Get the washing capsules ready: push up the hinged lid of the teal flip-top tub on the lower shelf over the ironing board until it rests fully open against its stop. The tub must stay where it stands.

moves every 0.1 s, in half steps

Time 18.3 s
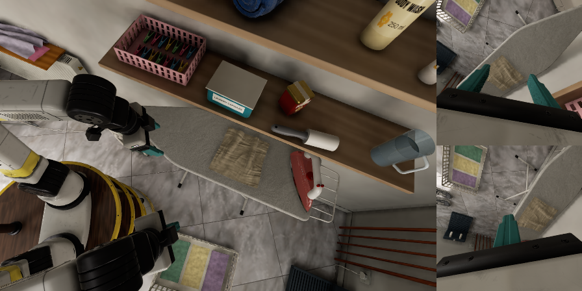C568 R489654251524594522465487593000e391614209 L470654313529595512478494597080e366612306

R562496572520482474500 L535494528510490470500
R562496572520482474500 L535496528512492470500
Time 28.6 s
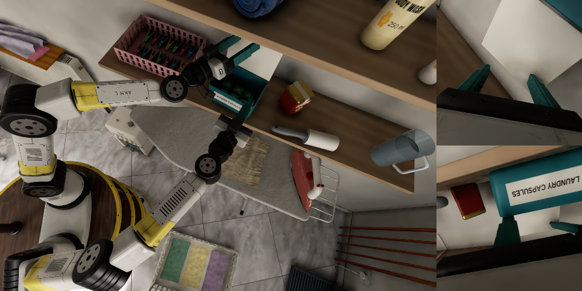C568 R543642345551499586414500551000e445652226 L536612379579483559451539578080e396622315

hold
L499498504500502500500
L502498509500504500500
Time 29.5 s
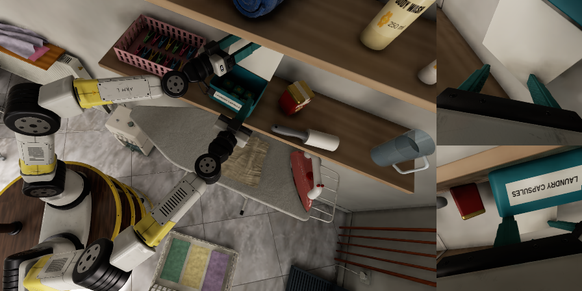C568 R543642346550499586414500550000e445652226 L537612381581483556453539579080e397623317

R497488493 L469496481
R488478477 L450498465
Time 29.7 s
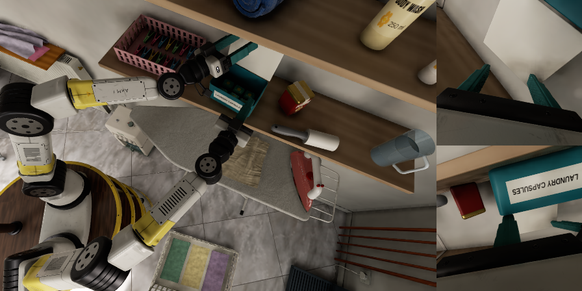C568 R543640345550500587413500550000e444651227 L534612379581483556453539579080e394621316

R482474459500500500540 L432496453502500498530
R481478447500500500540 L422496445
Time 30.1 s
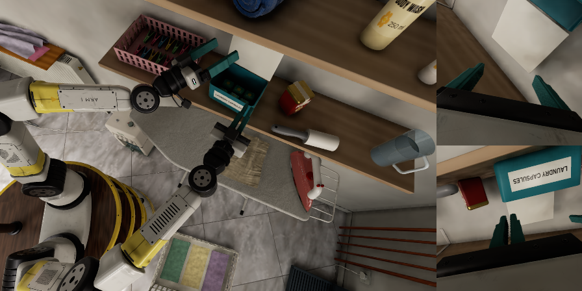C568 R540637336550500586414500550007e441646216 L519612369581482556454539580103e377615312

R479498443500500500540 L417500440
R480498447500500500540 L422500445
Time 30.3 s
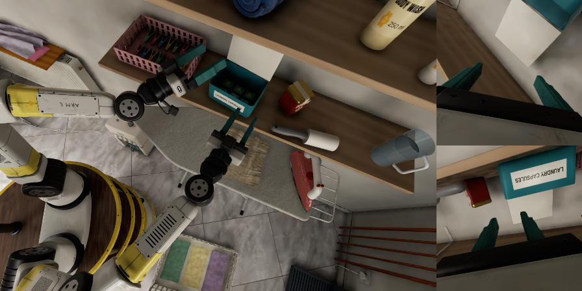C568 R537637328551500586414500551058e440645209 L508612361581482556454539580110e368613310

R481498453500500500540 L431498451
R485498466500498500540 L447498462
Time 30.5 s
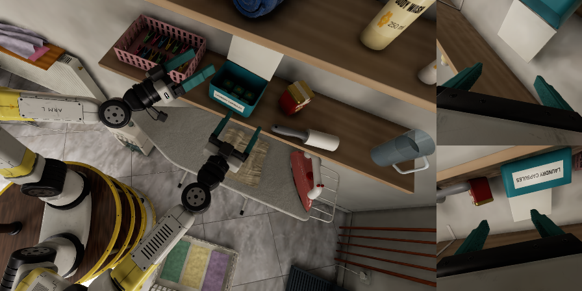C568 R535637323551500586414500551098e438644204 L501612356581482556454539580110e360612308

R490500478500498500522 L462500476
R494500489 L482500488
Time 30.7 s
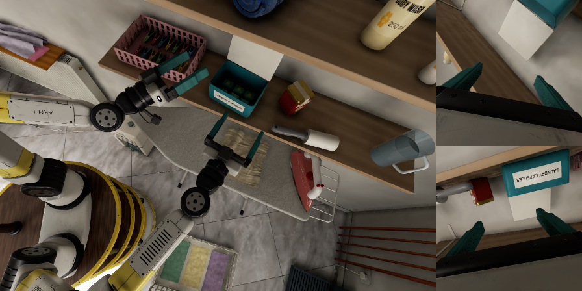C568 R535637322550500587413500550110e438644201 L498612354581482556453539580110e356612308

hold
hold
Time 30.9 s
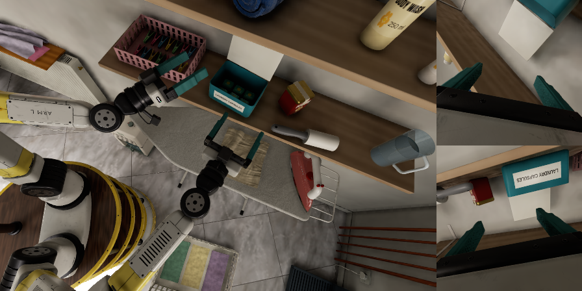C568 R535637321550500587413500550110e438644200 L498612354581482556453539580110e355612307

hold
hold
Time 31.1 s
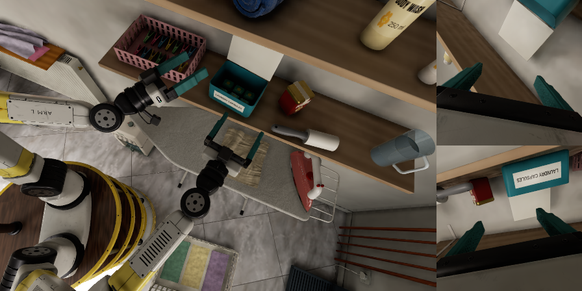C568 R535637321550500587413500550110e438644201 L498612354581482556453539580110e355612307

hold
hold
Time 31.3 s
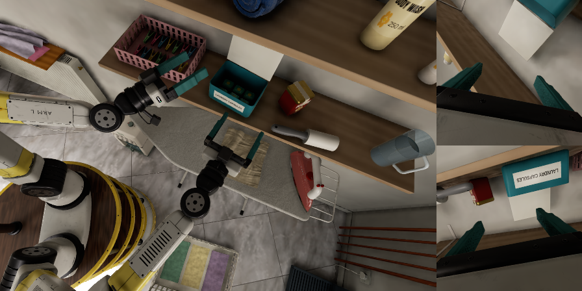C568 R535637321550500587413500550110e438644200 L498612354581482556453539580110e355612307

hold
hold
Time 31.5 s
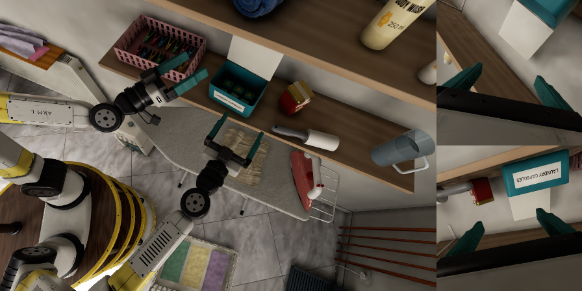C568 R535637321550500587413500550110e438644200 L498612354581482556453539580110e355612307

done
